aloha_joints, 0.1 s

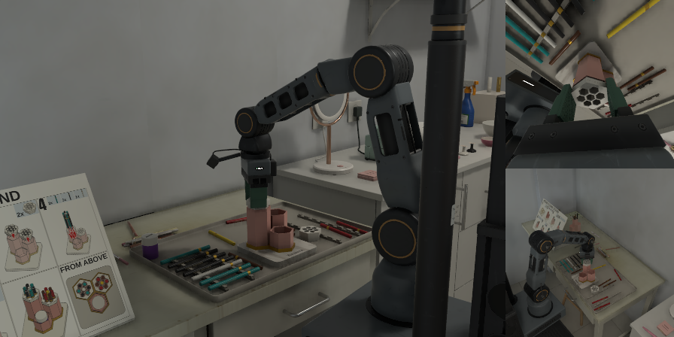R joints -1 7 111 1 62 -52, 448 11 140, 0 1 -100, 79 -61 -1, 50. Torso joints 333. Base. Camera -386 956 537, 65 -72 -25, -75 -66 -2
[-0.024, 0.120, 1.935, 0.013, 1.084, -0.899, 0.53, 0.333, 0.000, 0.000, 0.000]

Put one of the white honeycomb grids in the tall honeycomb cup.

[-0.024, 0.127, 1.946, 0.013, 1.066, -0.899, 0.46, 0.333, 0.000, 0.000, 0.000]
